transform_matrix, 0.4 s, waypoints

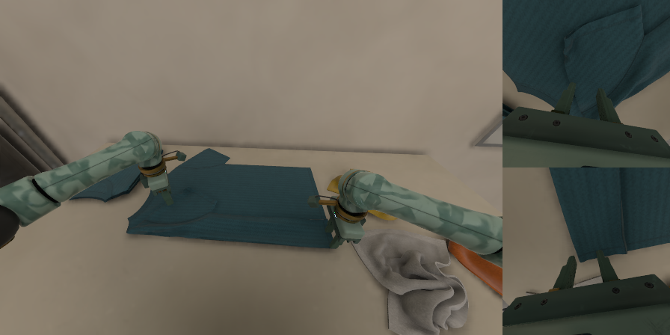R 443 -197 863, -1 1 -100, 100 5 -1, 38. L 511 342 888, 1 -1 -100, -82 -57 0, 39. Base. Head 7 40. Camera 167 11 1340, 76 9 -64, 12 -99 0
right matrix: -0.046 0.999 -0.006 0.443 0.999 0.046 0.008 -0.197 0.008 -0.005 -1.000 0.863; gripper: 0.038
left matrix: 0.572 -0.820 0.008 0.511 -0.820 -0.572 -0.007 0.342 0.010 -0.003 -1.000 0.888; gripper: 0.039
base: 0.000 0.000 0.000
head: 0.122 0.699

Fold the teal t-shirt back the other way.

right matrix: -0.046 0.999 -0.005 0.444 0.999 0.046 0.008 -0.197 0.008 -0.005 -1.000 0.857
left matrix: 0.216 -0.976 0.004 0.444 -0.976 -0.216 -0.003 0.404 0.004 -0.003 -1.000 0.881
head: 0.125 0.699
